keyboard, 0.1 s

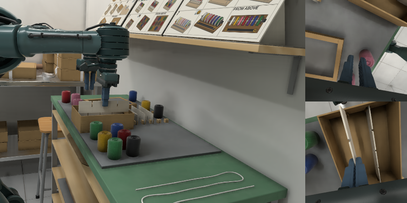R -160 264 1060, -3 100 0, -45 -1 89, 2. L -260 243 1245, -1 100 0, -80 -1 -60, 13. Base. Camera 369, 2 22 97, 100 -9 0

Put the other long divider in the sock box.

R> f2 s1 x1
